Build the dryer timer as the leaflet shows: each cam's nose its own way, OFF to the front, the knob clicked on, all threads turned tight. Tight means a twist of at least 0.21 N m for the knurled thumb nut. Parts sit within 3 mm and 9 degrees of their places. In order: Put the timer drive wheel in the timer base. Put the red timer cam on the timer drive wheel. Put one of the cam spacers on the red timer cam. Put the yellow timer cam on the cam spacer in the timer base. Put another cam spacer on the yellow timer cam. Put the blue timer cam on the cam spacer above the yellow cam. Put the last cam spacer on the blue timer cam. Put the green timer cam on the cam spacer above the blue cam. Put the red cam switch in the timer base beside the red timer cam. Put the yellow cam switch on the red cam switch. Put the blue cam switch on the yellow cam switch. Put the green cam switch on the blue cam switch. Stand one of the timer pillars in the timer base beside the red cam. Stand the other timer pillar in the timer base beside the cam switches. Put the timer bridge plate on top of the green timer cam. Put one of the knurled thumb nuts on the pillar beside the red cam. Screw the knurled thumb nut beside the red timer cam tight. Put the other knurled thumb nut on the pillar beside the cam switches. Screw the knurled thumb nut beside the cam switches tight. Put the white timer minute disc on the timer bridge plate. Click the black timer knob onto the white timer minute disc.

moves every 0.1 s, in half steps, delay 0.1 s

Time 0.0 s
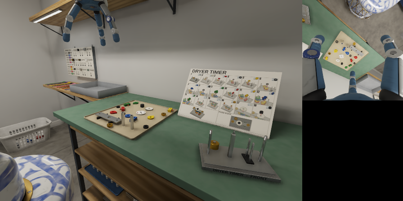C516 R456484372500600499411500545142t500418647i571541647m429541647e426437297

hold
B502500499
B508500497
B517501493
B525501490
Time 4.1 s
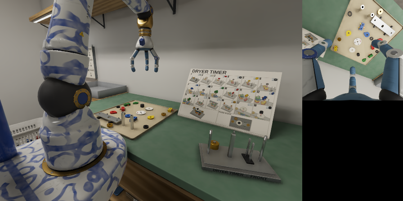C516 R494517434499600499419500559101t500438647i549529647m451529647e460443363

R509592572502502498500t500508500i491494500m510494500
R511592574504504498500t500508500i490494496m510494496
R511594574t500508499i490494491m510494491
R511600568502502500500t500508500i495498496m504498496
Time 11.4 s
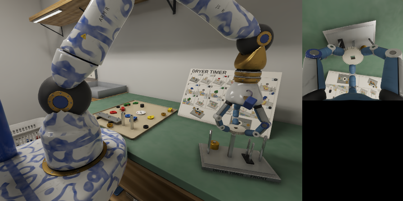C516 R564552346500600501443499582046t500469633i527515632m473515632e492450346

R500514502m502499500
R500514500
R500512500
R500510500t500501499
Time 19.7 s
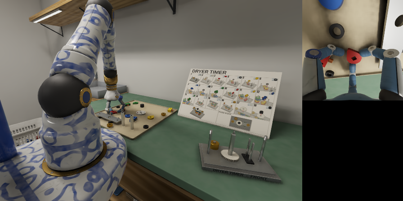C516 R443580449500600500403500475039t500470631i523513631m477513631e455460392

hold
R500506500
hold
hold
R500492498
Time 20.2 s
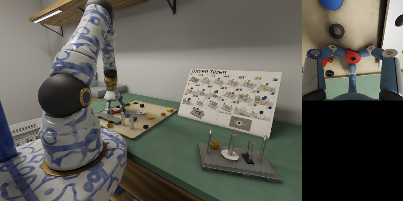C516 R443580449500600500403500475036t500472631i522512631m478512631e455460392

R504476496500502500500i497499500m503499500
R512452490500510500500t500499501i498500500m502500500
R524436480500518500500
R545448461500532500500t500499500
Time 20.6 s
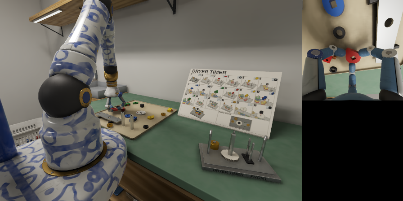C516 R445570446500600500402500482036t500472632i522511632m477512632e456454385

R561466447500546500500i498500499
R571478439498552502500
R573484437498554502500
R575486437498556500500
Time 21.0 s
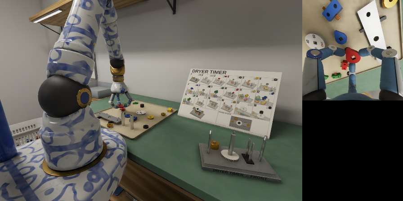C516 R458565435499600500401499515037t500472632i522511632m477512632e458448376

R575486437498554500500
R575488437498554500500
R573488437498554500500
R573488437498554500500
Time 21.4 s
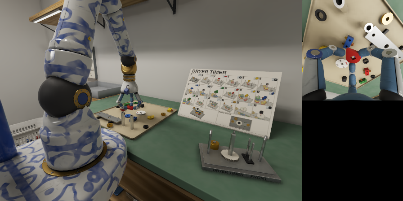C516 R477562420499600500419499559037t500472632i522511632m477512632e460442363

R573486437498556498500
R575486437500556498500
R573486437500554500500
R573488437498554500500
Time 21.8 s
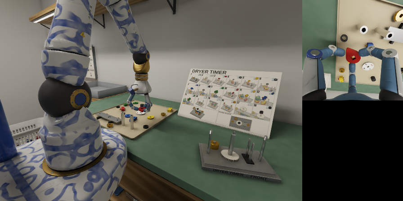C516 R491559407499600501446499584037t500472632i522511632m477512632e461441357

R573488439498554500500
R573486437498554500500
R575486435498554500500
R575486437500554500500
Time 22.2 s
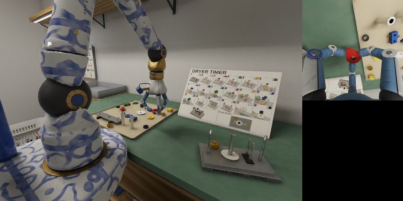C516 R509556391499600501491499600037t500472632i522511632m477512632e463440351

R573488437498556500500
R575486437498556498500
R575486437498554498500
R573488437500554500500
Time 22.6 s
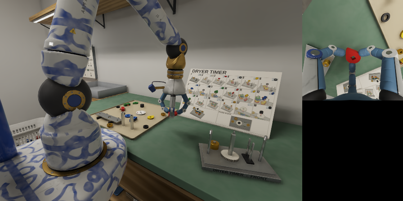C516 R524553379499600501528499596037t500472632i522511632m477512632e466440350

R573488437500554500500
R575486437498556500500
R573486437498556500500
R573488437498554500500e538516513
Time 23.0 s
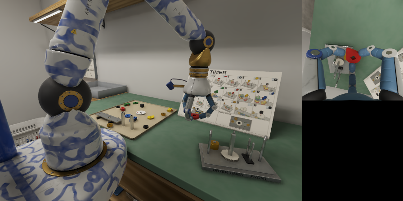C516 R542550363498600501569500572037t500472632i522511632m477512632e476443351

R573486437500554498500e542518513
R569486441500550498500
R563490445500546500500
R549502459500538500500
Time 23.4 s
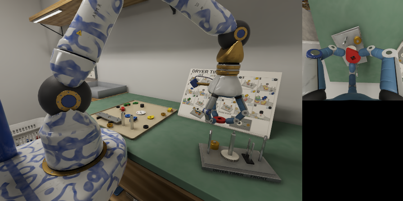C516 R556547352499600501590501544037t500472632i522511632m477512632e483446353

R536514471498526498500
R518518486498512498500
R506516494
R500510500
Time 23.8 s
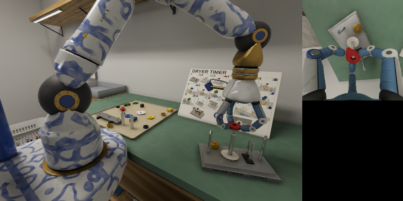C516 R563551346499600501596501528037t500472632i522511632m477512632e491451354

R498504502500500500500
hold
R500500500
hold
R500500500
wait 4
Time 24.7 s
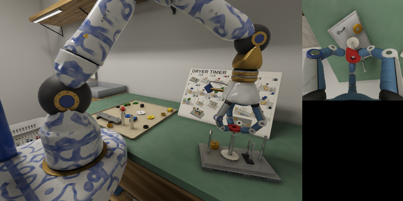C516 R562551346499600501596501528037t500472632i522511632m477512632e491451354

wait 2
R500506500500502500500
R502510498
R502512498498502502500
R500512498498504502500
R500512500
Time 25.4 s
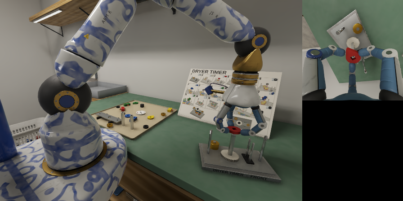C516 R563553346498600500596502527037t500472632i522511632m477512632e492452354

R500512500
R500512500
R500510500
hold
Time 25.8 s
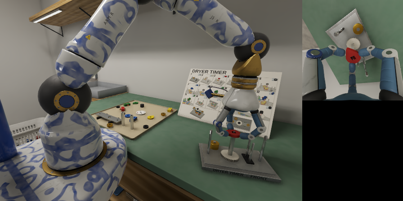C516 R563556346498600500597502526037t500472632i522511632m477512632e494453355

hold
hold
hold
hold
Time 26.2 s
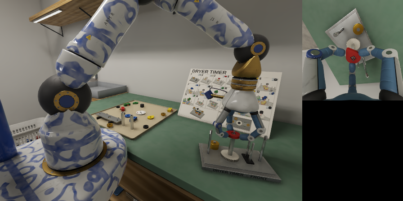C516 R563557346498600500597502526037t500472632i522511632m477512632e494453355

hold
R500510500
R500524500
R500542500
R500556500
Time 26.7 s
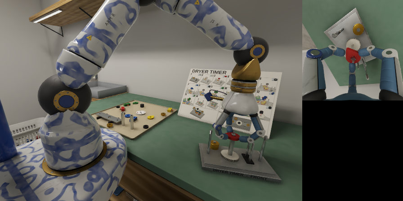C516 R563559346498600500597502526037t500472632i522511632m477512632e495454355

R500556500
R500548500
R500534500
R500520500
